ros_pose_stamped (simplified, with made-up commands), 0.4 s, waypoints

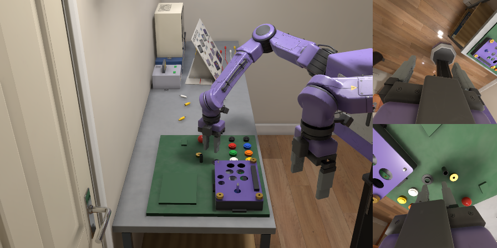R 417 -422 78, -1 0 -100, 67 -74 0, 35. L 439 242 392, 0 0 -100, 0 -100 0, 94. Base. Camera 939 897 982, -27 -83 -49, -95 32 -2
right_pose: {position: {x: 0.4167, y: -0.4216, z: 0.0781}, orientation: {x: -0.934, y: -0.358, z: 0.004, w: 0.001}}
right_gripper: {position: 0.0351}
left_pose: {position: {x: 0.4391, y: 0.2420, z: 0.3920}, orientation: {x: -1.000, y: 0.000, z: 0.000, w: 0.000}}
left_gripper: {position: 0.0940}
base: {forward: 0.0000, left: 0.0000, turn_left: 0.000}

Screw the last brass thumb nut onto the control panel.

right_pose: {position: {x: 0.4566, y: -0.4630, z: 0.0516}, orientation: {x: -0.745, y: -0.667, z: 0.000, w: -0.001}}
left_pose: {position: {x: 0.4394, y: 0.2421, z: 0.3919}, orientation: {x: -1.000, y: 0.000, z: 0.000, w: 0.000}}
base: {forward: -0.0002, left: 0.0000, turn_left: 0.000}
